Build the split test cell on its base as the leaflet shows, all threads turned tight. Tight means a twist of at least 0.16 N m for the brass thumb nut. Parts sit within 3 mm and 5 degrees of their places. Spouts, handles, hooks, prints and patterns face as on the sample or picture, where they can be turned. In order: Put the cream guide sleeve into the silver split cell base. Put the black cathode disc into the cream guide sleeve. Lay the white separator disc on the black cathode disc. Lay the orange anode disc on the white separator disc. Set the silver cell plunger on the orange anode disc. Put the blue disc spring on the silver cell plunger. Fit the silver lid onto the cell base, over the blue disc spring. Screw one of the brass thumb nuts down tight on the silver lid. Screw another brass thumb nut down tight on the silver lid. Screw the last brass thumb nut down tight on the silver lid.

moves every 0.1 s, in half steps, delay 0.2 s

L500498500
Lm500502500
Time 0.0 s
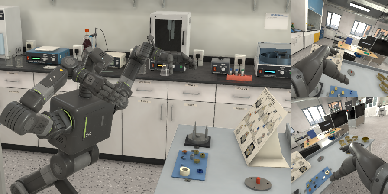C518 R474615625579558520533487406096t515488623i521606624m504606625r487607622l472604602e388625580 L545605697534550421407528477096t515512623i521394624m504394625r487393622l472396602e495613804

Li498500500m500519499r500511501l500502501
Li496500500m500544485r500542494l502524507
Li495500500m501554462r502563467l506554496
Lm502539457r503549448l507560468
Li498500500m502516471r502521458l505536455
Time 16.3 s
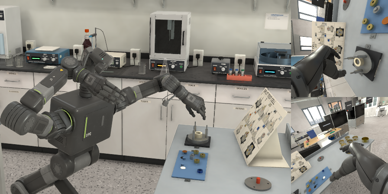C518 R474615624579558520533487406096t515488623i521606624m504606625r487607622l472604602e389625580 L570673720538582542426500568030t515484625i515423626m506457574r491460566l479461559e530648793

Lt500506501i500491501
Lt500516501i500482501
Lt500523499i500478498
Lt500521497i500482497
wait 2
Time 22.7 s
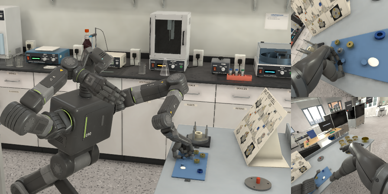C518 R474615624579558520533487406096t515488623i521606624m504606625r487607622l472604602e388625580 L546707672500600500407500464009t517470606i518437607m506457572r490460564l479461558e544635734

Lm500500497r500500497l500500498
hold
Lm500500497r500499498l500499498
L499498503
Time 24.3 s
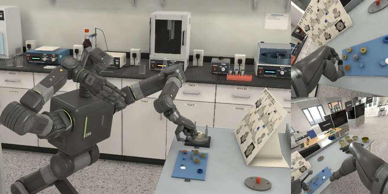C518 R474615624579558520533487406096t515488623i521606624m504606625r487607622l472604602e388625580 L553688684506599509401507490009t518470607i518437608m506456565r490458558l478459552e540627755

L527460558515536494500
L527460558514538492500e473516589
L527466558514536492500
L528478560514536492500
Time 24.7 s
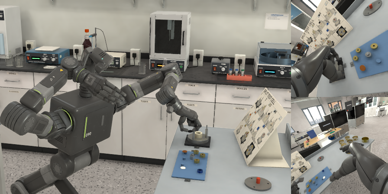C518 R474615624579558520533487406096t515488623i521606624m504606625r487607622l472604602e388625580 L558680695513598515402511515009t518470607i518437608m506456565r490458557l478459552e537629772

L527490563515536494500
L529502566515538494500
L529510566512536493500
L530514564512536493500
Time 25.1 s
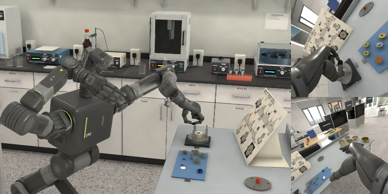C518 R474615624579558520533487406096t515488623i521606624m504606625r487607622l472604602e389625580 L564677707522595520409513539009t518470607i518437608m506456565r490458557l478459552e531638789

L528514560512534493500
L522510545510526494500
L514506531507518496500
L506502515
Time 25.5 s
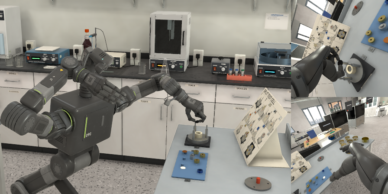C518 R474615625579558520533487406096t515488623i521606624m504606625r487607622l472604602e389625580 L570679719531593521421513560009t518470607i518437608m506456565r490458557l478459552e523652801

hold
hold
hold
hold
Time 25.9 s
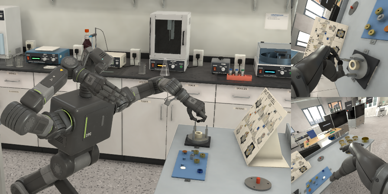C518 R474615624579558520533487406096t515488623i521606624m504606625r487607622l472604602e389625580 L572680722533592521425513565009t518470607i518437608m506456565r490458557l478459552e522654803

hold
L496498498
hold
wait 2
L500508500
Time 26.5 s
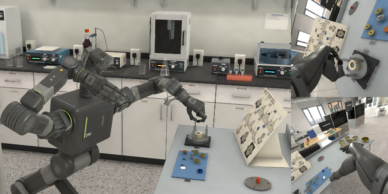C518 R474615625579558520533487406096t515488623i521606624m504606625r487607622l472604602e389625580 L572680722533592521425512565009t518470607i518437608m506456565r490458557l478459552e522654803

L500522500501502502500
L500540500
L500550500
L498554501
L498546501
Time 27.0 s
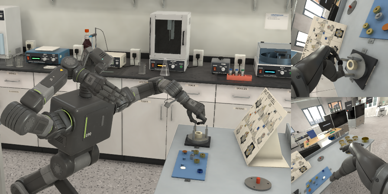C518 R474615625579558520533487406096t515488623i521606624m504606625r487607622l472604602e389625580 L572685722533592521425511566009t518470607i518437608m506456565r490458557l478459552e521656804

L497532499
L499516498t500498499i500503499
L499506498t500499500i500501500
L499502498t500501500i500499500
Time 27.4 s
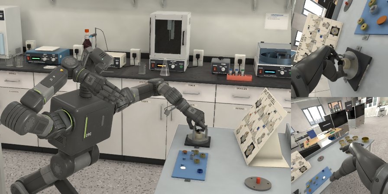C518 R474615625579558520533487406096t515488623i521606624m504606625r487607622l472604602e389625580 L572694722533592521425512565009t518470607i518437608m506456565r490458557l478459552e521658804

Lt500502500i500498500
Lt500503500i500497500
L498498501i500496500m500501504r500502503l500502502
Lm500500506r501503504l500501504
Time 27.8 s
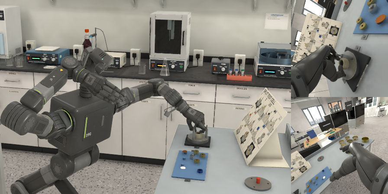C518 R474615625579558520533487406096t515488623i521606624m504606625r487607622l472604602e389625580 L572695722533592521425512565011t518472607i518436608m506456565r490458557l478459552e521658804

Li499499500m500500506r500501506
L499494498m500500505l501500502
L499486498r500499503l501500502
L499464498m500500502r500500502
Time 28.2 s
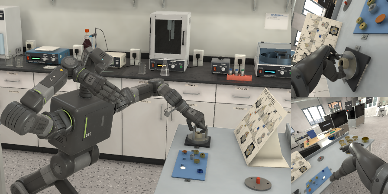C518 R474615625579558520533487406096t515488623i521606624m504606625r487607622l472604602e389625580 L572695722533592521425512566014t518473607i517433608m506456571r490460563l478460556e520658804

L497438499r500500502l500500502
L497416495m500500501
L494408485498498501500
L487422461498496504500t499502499i500498499e528444468
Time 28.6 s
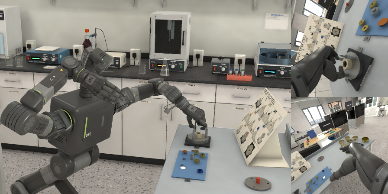C518 R474615625579558520533487406096t515488623i521606624m504606625r487607622l472604602e389625580 L572687722533592521425512566014t518473607i517433608m506456574r490460566l478460558e522656803

L475452433495496507500l501501501e536428450
L469484410493496511500e541424435
L462508395491494512500e545428421
L461520389489494513500e544434408
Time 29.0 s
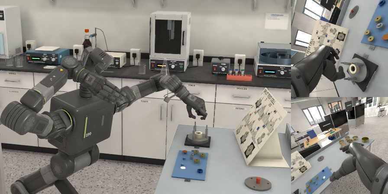C518 R474615625579558520533487406096t515488623i521606624m504606625r487607622l472604602e389625580 L569674713529594519424511564016t517475606i517431607m506456574r490460566l479461560e528644795

L459530390489494513500
L459536390489494513500
L460538391489494513500
L459540392489494513500e530476392
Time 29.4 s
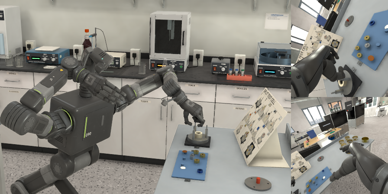C518 R474615624579558520533487406096t515488623i521606624m504606625r487607622l472604602e389625580 L561679692520597514420508560016t517475606i517431607m506456574r490460566l479461560e536633776

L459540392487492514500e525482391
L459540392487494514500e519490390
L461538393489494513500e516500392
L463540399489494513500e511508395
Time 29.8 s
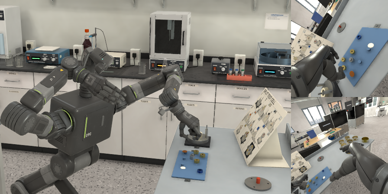C518 R474615624579558520533487406096t515488623i521606624m504606625r487607622l472604602e389625580 L553687670511599508417504555017t517475606i517431607m506456574r490460566l479461560e541629755

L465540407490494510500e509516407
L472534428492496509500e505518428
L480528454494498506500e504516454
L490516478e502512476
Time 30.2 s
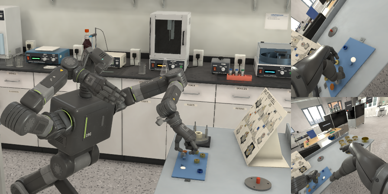C518 R474615624579558520533487406096t515488623i521606624m504606625r487607622l472604602e389625580 L546695651502600503415501552017t517475606i517431607m506456574r490460566l479461560e543631737

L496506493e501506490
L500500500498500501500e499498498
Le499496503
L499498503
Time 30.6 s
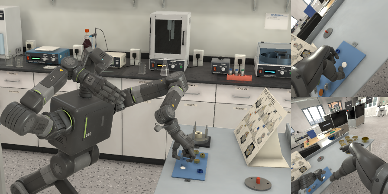C518 R474615624579558520533487406096t515488623i521606624m504606625r487607622l472604602e388624580 L544699646500600501414500551017t517475606i517431607m506456574r490460566l479461560e543632733

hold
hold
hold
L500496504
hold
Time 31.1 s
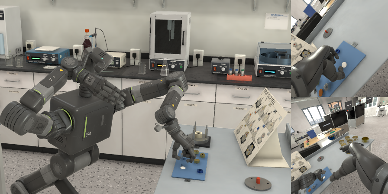C518 R474615624579558520533487406096t515488623i521606624m504606625r487607622l472604602e388624580 L544699646500600500414500551017t517475606i517431607m506456574r490460566l479461560e543632734

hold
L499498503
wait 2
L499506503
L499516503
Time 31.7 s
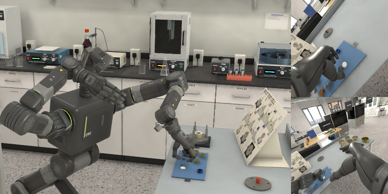C518 R474615624579558520533487406096t515488623i521606624m504606625r487607622l472604602e388624580 L544698646500600500414500551017t517475606i517431607m506456574r490460566l479461560e543632734

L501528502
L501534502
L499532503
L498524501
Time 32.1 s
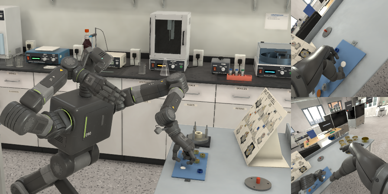C518 R474615624579558520533487406096t515488623i521606624m504606625r487607622l472604602e388624580 L545703646500600500414499551017t517475606i517431607m506456574r490460566l479461560e544635733

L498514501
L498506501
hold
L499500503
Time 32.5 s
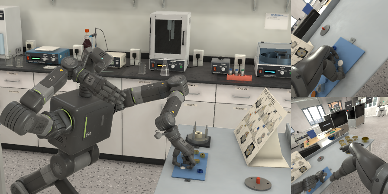C518 R474615624579558520533487406096t515488623i521606624m504606625r487607622l472604602e388624580 L544707646500600500414500551017t517475606i517431607m506456574r490460566l479461560e544637733

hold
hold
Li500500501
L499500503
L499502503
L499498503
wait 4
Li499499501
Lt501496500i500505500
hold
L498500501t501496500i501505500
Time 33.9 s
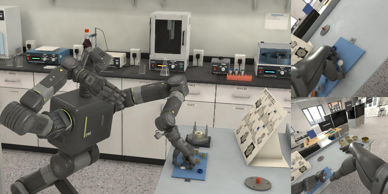C518 R474615624579558520533487406096t515488623i521606624m504606625r487607622l472604602e388624580 L544707646500600500414500551016t517475606i517431608m506456574r490460566l479461560e544637733

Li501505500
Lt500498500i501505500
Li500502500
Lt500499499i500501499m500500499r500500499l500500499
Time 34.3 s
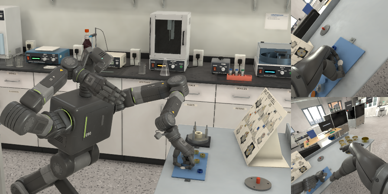C518 R474615624579558520533487406096t515488623i521606624m504606625r487607622l472604602e388624580 L544707646500600500414500551009t518471606i518438608m506456574r490460566l479461560e544637733

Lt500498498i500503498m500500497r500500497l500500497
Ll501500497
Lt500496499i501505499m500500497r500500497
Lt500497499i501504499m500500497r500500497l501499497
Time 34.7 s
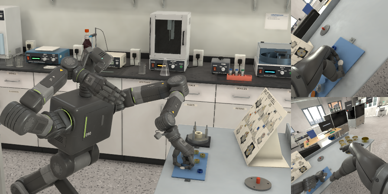C518 R474615624579558520533487406096t515488623i521606624m504606625r487607622l472604602e388624580 L544707646500600500414500551009t518471606i518438607m506456572r490460564l479461558e544637733

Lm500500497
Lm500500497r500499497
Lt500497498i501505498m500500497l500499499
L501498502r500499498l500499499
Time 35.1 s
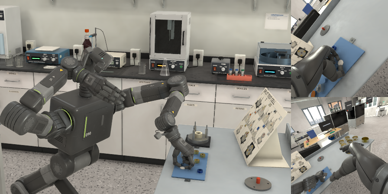C518 R474615624579558520533487406096t515488623i521606624m504606625r487607622l472604602e388624580 L544707646500600500414500551008t518470607i518438608m506456568r490460561l479460555e544637733

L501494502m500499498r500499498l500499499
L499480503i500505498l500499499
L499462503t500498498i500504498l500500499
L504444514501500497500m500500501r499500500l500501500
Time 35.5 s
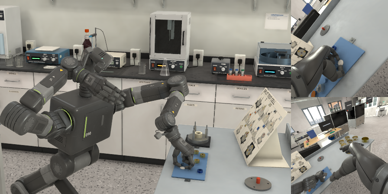C518 R474615624579558520533487406096t515488623i521606624m504606625r487607622l472604602e388624580 L545707646500600500414499551008t518470607i518438608m506456565r490459559l479459553e544637733

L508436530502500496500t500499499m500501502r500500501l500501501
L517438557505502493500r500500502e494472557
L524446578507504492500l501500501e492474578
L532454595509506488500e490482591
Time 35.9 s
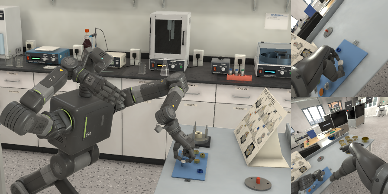C518 R474615624579558520533487406096t515488623i521606624m504606625r487607622l472604602e388624580 L545697650501600501414501552008t518470607i518438608m506456567r490459559l478460553e543632739

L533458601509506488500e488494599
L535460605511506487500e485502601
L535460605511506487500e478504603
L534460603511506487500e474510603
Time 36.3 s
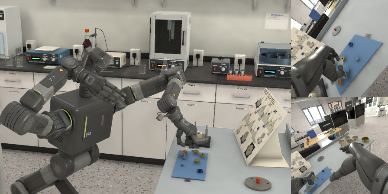C518 R474615624579558520533487406096t515488623i521606624m504606625r487607622l472604602e388624580 L552688668509599506416504555008t518470607i518438608m506456567r490458560l479460554e541630758

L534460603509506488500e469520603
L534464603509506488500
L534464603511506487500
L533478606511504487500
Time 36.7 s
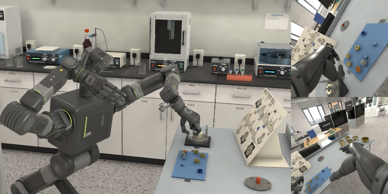C518 R474615624579558520533487406096t515488623i521606624m504606625r487607622l472604602e388624580 L559681688518598512419508559008t518470607i518438608m506456567r490458560l479460554e536633778

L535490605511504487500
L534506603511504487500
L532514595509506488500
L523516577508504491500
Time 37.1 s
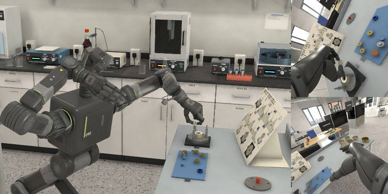C518 R474615624579558520533487406096t515488623i521606624m504606625r487607622l472604602e388624580 L567677708527595517422511562008t518470607i518438608m506456567r490458560l479460554e528645795

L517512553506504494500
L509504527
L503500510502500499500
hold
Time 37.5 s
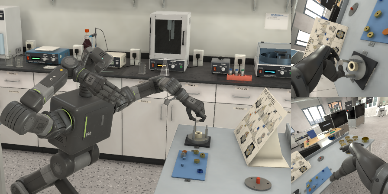C518 R474615625579558520533487406096t515488623i521606624m504606625r487607622l472604602e388624580 L571680722533592521425512565008t518470607i518438608m506456567r490458560l479460554e521655803

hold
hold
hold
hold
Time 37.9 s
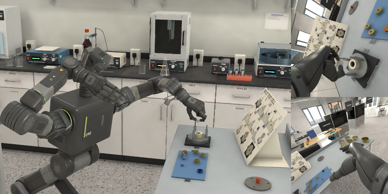C518 R474615625579558520533487406096t515488623i521606624m504606625r487607622l472604602e388624580 L572680723533592521425512565008t518470607i518438608m506456567r490458560l479460554e521655803

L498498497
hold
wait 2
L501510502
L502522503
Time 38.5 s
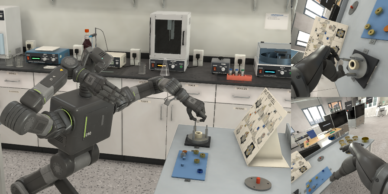C518 R474615625579558520533487406096t515488623i521606624m504606625r487607622l472604602e388624580 L572680722533592521425512565008t518470607i518438608m506456567r490458560l479460554e522654803

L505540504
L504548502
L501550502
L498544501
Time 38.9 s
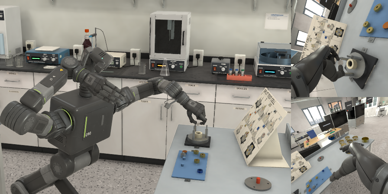C518 R474615625579558520533487406096t515488623i521606624m504606625r487607622l472604602e388624580 L572687723533592521425512565008t518470607i518438608m506456567r490458560l479460554e521656804

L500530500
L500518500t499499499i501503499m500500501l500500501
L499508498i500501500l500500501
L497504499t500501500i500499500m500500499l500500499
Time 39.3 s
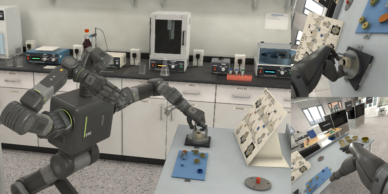C518 R474615625579558520533487406096t515488623i521606624m504606625r487607622l472604602e388624580 L573694723533592521425512565008t518470607i518438608m506456567r490458560l479460554e520658805

Lt501502500i500499500m500500499l500500499
Lt501503500i500498499
Lt500503500i500496500m500500503r500500502l500500502
Lt499501500i499496500m500500505r500502503l500500503
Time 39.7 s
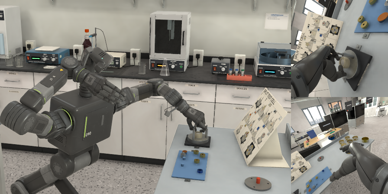C518 R474615625579558520533487406096t515488623i521606624m504606625r487607622l472604602e388624580 L572694723533592521425512565011t518472606i518436608m506456567r490458560l478460554e520658805

Lm500500506r500501504l500500503
L500494500r500501503
L500486500m500500502r500500502l500500502
L499468498m500500501r500500502
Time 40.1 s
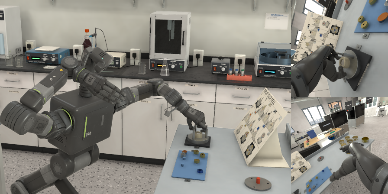C518 R474615625579558520533487406096t515488623i521606624m504606625r487607622l472604602e388624580 L572694723533592521425512565014t517473606i517432608m506457573r490460564l478460557e520658805

L499444498
L495424496500502500500l501501501
L492412491499502503500l501501501
L484422472497502506500t500502500i500499499e520458475
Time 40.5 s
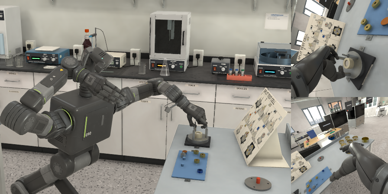C518 R474615625579558520533487406096t515488623i521606624m504606625r487607622l472604602e388624580 L572685723533592521425512565014t517473606i517432608m506457574r490460566l478460559e521656804

L473446449494502510500e527444466
L461476428492502514500i500499500e531438457
L453502414489502518500
L452520408487502521500
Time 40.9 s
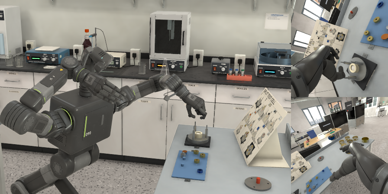C518 R474615625579558520533487406096t515488623i521606624m504606625r487607622l472604602e388624580 L568675714528595517425510566016t517475606i517431607m506457574r490460566l479461559e525647798

L454538411487502521500
L457554417487504521500
L458566423487504521500e529486454
L462570430486504520500e525490455
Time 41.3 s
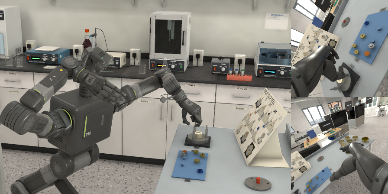C518 R474615624579558520533487406096t515488623i521606624m504606625r487607622l472604602e388624580 L558681697515598509425505566016t517475606i517431608m506457574r490460566l479461559e532640788

L464568438488502519500
L472560451490502515500
L482544469493502508500
L491524484496502505500
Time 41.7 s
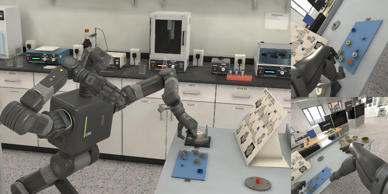C518 R474615624579558520533487406096t515488623i521606624m504606625r487607622l472604602e388624580 L551695684502600502426500567016t517475606i517431608m506457574r490460566l479461559e537639779

hold
hold
hold
hold
